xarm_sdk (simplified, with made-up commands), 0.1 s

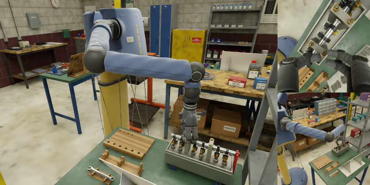R 828 -383 176, 0 1 -100, 71 -70 -1, 13, tips 0 -18 158, 15 17 160, -15 17 160. Camera 1124 -1098 763, -59 70 -41, 77 64 -2
arm.set_servo_cartesian([828.0, -383.5, 176.0, -179.6, -0.4, 45.4])
arm.set_gripper_position(72)
arm.move_thumb(0.0, -18.5, 158.4)
arm.move_index(15.2, 17.4, 160.2)
arm.move_middle(-15.2, 16.5, 159.8)

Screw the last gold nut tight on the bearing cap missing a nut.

arm.set_servo_cartesian([829.2, -384.7, 176.1, -179.5, -0.4, 54.4])
arm.set_gripper_position(70)
arm.move_thumb(0.0, -18.7, 158.5)
arm.move_index(15.2, 17.3, 160.1)
arm.move_middle(-15.2, 16.2, 159.5)
